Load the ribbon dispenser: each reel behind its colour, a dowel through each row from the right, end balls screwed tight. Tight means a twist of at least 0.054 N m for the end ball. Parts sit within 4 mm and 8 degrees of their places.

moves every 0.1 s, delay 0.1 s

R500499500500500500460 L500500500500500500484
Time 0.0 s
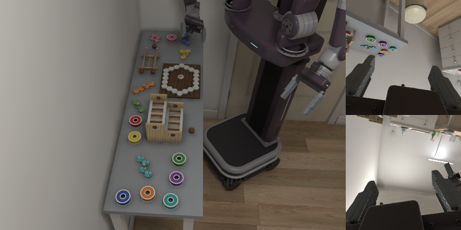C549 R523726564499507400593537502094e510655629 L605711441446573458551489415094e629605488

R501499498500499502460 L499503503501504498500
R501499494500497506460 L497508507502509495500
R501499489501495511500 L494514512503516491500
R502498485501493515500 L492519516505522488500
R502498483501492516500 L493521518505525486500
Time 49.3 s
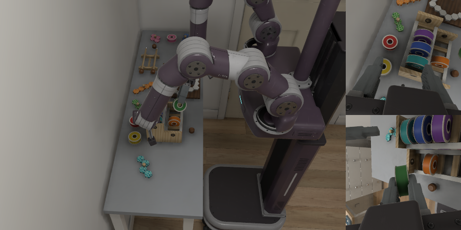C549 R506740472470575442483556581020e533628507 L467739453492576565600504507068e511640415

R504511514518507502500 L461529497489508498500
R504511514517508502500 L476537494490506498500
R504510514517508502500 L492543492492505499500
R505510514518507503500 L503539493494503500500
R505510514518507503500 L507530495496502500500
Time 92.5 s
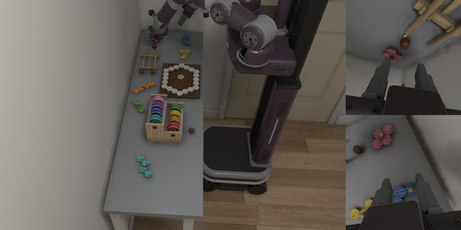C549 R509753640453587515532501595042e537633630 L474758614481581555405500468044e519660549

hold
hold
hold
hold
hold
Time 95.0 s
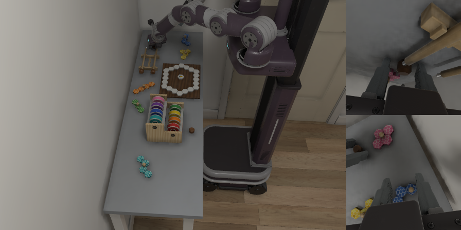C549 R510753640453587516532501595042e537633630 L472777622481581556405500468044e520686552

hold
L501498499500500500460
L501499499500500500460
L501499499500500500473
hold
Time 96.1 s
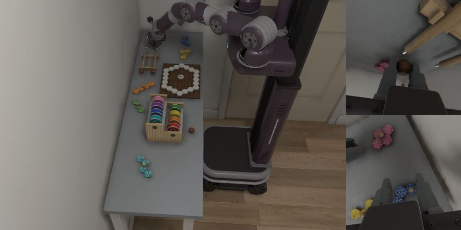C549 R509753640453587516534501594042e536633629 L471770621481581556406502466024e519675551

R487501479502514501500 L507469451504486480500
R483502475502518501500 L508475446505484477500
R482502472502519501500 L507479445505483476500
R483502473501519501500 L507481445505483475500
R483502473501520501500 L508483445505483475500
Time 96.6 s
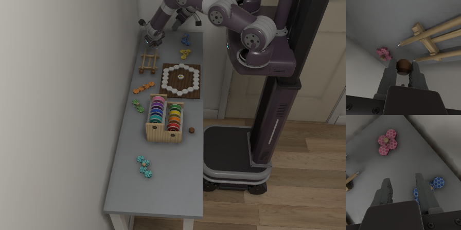C549 R501754628459586531559499581042e524636607 L473756596495580560426537445024e511654536

R484503473502520501500 L508483446506483475500
R484503472502520501500 L507484445506483475500
R484502473502519501500 L507484445506483476500
R484502473501519501500 L506485445505483476500
R484503472501520501500 L506486446505482475500
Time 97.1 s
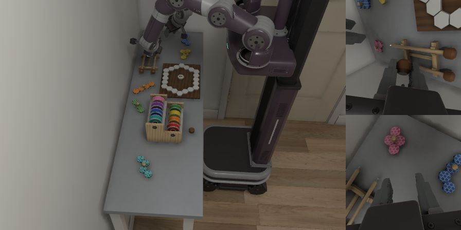C549 R492756615472584547584498555042e517639585 L476748567507572569469567433024e505647514

R485503473501520501500 L506487446506483475500
R485503473501519501500 L506488447506483476500
R485503473501520501500 L505488447506483476500
R486503472501520501500 L505489447506483476500
R486503472501520501500 L504490446506483475500
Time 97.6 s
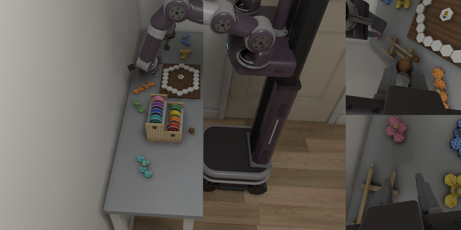C549 R482758600489582556598499521042e513647571 L478742539512559580522577440024e503647490

R486503473501519501500 L504491446506483475500
R488503477500516501500 L504492447505483476500
R491502483500512500500 L504493447505483476500
R496501492 L503493448506483476500
R500500498500502500500 L503494447506483476500
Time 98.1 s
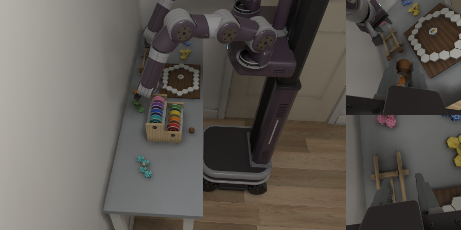C549 R475759588505581559600499492042e511656566 L479737507507544589573559465024e507653467

L503494447505483476500
L503494448505483477500
L502495456505485480500
L502496468504489485500
L502498483502494491500
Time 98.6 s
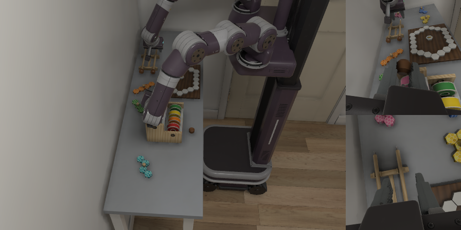C549 R475759588505581559600500492042e511656566 L480735483497535594595529492024e514659450

L501499495
hold
hold
hold
hold
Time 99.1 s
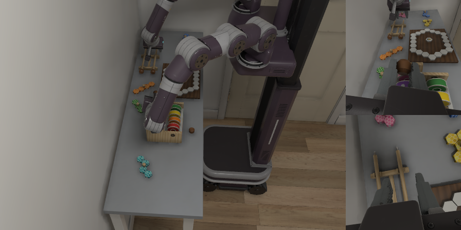C549 R475759588505581559600499492042e511656566 L480735481496535594596526494024e515660449

L502498502
R502500502
hold
R501499502 L501499502
hold
L501499501
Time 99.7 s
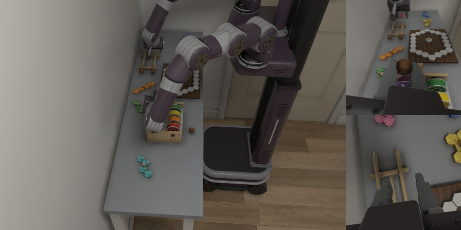C549 R475760588505581559600499492042e511656566 L480735482496535594596526494024e515659450

B500504500
B500514500
B500529501
B500542501
B500551501
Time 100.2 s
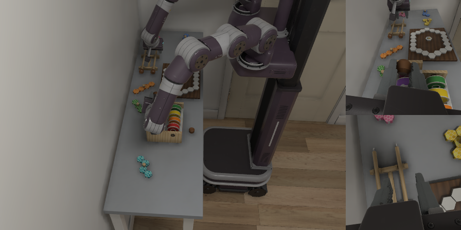C549 R475760578505581558600499492042e510656555 L479734472496535594596526494024e514660439

B500553502
B500550502
B500541501
B500529500
B500513500
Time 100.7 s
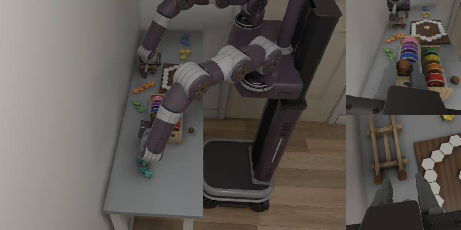C549 R473759554505580559600499493042e508656532 L478735447496534594596526495024e513659415

hold
hold
hold
hold
hold
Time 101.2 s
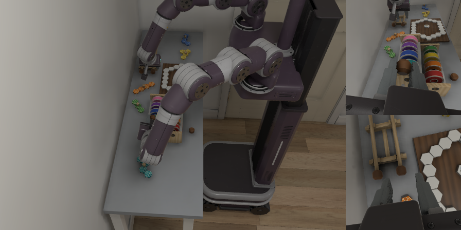C549 R473760554505581559600499493042e508656531 L478735447496535594596526495024e513660415

hold
hold
hold
hold
hold
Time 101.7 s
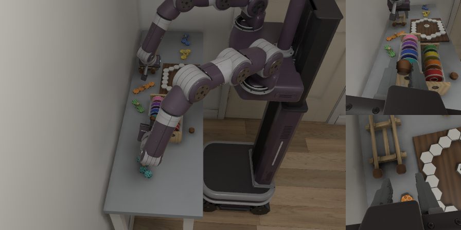C549 R473760553505581559600499493042e508656531 L478735447496535594596526495024e513659415

R501505500 L501511500
R501511499 L501523500
R501515499 L501529500
R500513499 L501527500
R502508500 L502517500
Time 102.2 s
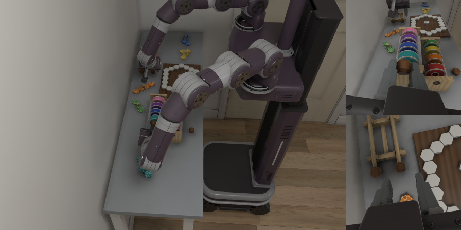C549 R473765552505581559600499493042e507661530 L478746446496534594596526494024e512670414

hold
R502500501
R501500501499500501500 L501499501
hold
hold
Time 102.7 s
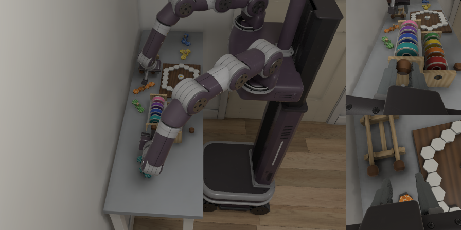C549 R473766552504581558600500493042e507662530 L478748446496535594596526495024e512672414

R499506507500499500500
R497515514
R498521520
R499523520
R501518515
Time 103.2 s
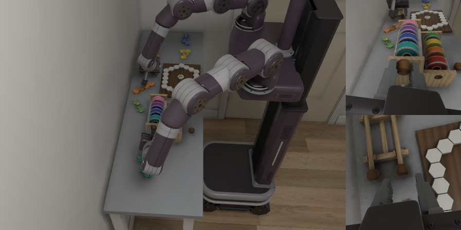C549 R472773558504581559600500493042e505669534 L478748446496535594596526495024e512671414

R501511510
R501505505
R501502503
hold
hold
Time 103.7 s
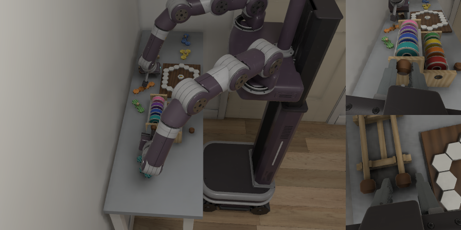C549 R472778562504581559600500494042e505672536 L478748446496535594596526495024e512672414

R501499500501499500460
R501499500501499500460
R501500501500500500476
hold
R501499501
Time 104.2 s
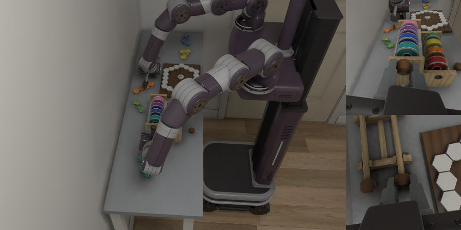C549 R472778562504581559600500494024e505672536 L478748446496535594596526495024e512672414

hold
hold
R501486501
R502474501500498501500
R507470502500490501500
R514474503500480500500
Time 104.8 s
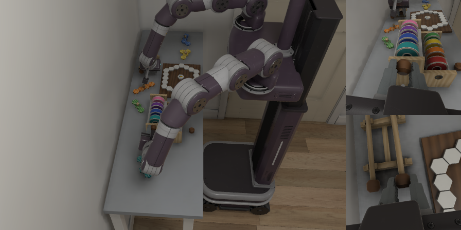C549 R472770562499581559600501501024e506662536 L478748446496534594596526495024e512672414

R518481503500473499500
R520489503500471499500
R520494502500471499500
R520496501500472500500
R520497501500471500500
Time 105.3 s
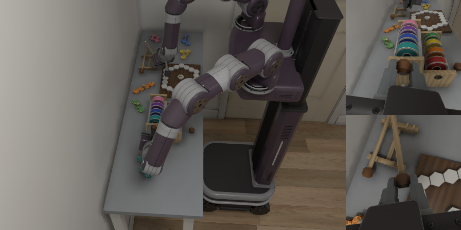C549 R482764562471581551587500550024e512649536 L478748446496534594596526495024e512672414

R520497501500470500500
R519498500500470499500
R518498499500470500500
R516498499500471500500
R515497499501470500500
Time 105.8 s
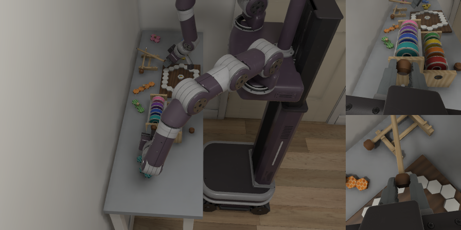C549 R492763562450582529549499587024e516647543 L478748446496534594596526495024e512672414

R512497500502470501500
R510497500502470502500
R508497500502471502500
R506497501503471502500
R503497501503470502500
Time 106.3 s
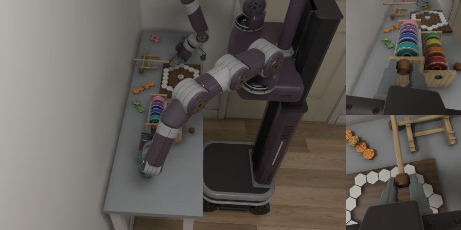C549 R498761561440580499492495600024e516648561 L478748446496534594596526495024e512672414

R501497501504470503500
R499497502504471504500
R497497502504471504500
R494497502505471504500
R493497502506470505500
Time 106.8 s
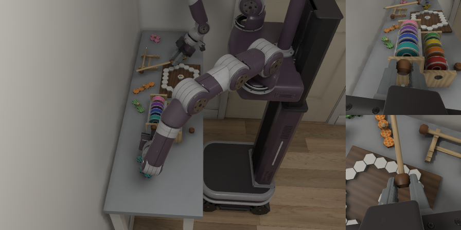C549 R497760560442577475447488584024e520648579 L478748446496535594596526495024e512672414

R492497503505471506500
R492497503505471505500
R492497503505471505500
R493497502505471505500
R494497501505471505500
